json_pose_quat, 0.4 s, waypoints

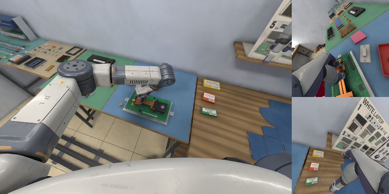R 410 -450 367, 0 0 -100, 62 -79 0, 96, tips 15 -12 123, 21 106 124, 4 106 125, -13 107 122, -28 104 102. L 496 -26 62, 0 0 -100, -33 -95 0, 3, tips 16 -34 124, 16 -59 125, 7 -45 63, -10 -43 56, -22 -42 51. Base. Head -5 54. Camera 123 -6 564, 59 -5 -81, -9 -100 0
{"right": {"position": [0.410, -0.450, 0.367], "rotation": [0.000, -0.945, -0.327, -0.001], "gripper": 0.096, "thumb": [0.015, -0.012, 0.123], "index": [0.021, 0.106, 0.124], "middle": [0.004, 0.106, 0.125], "ring": [-0.013, 0.107, 0.122], "little": [-0.028, 0.104, 0.102]}, "left": {"position": [0.496, -0.026, 0.062], "rotation": [0.001, 0.986, -0.166, 0.000], "gripper": 0.003, "thumb": [0.016, -0.034, 0.124], "index": [0.016, -0.059, 0.125], "middle": [0.007, -0.045, 0.063], "ring": [-0.010, -0.043, 0.056], "little": [-0.022, -0.042, 0.051]}, "base": [0.000, 0.000, 0.000], "head": [-0.089, 0.941]}

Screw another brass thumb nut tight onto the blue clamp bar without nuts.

{"left": {"position": [0.496, -0.025, 0.062], "rotation": [0.001, 0.946, -0.324, 0.000], "gripper": 0.000, "thumb": [0.016, -0.045, 0.121], "index": [0.018, -0.049, 0.122], "ring": [-0.011, -0.042, 0.056], "little": [-0.021, -0.042, 0.051]}, "base": [0.000, 0.000, -0.001]}
